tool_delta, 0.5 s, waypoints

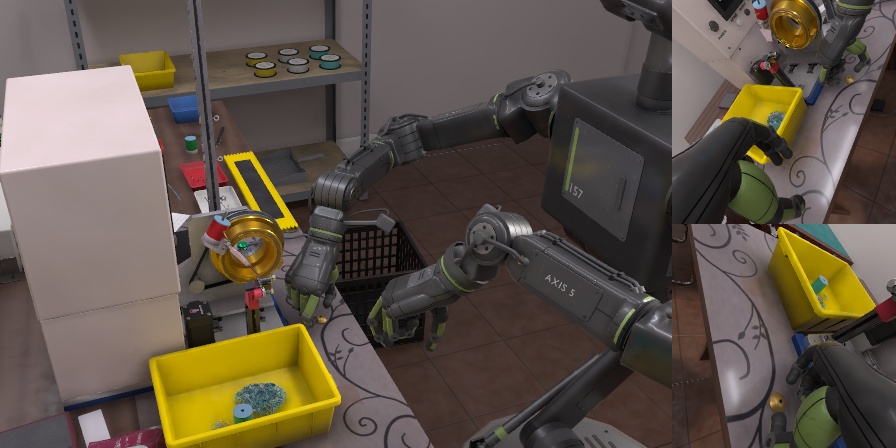R -31 801 1013, 0 100 2, -42 2 -91, 21, tips 17 22 107, 17 72 108, 6 44 75, -10 40 66, -21 39 60. L 103 669 795, 1 100 0, 96 0 -27, 42, tips 15 -19 125, 24 -76 126, 6 -76 126, -10 -40 66, -21 -39 60. Camera 811, 0 52 86, 100 0 0

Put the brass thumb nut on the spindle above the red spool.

R500500517500500500501t500500500i500500500m500499499l500500500 L500500500500500500499t500500500i500500500m500500500r500500499l500500500
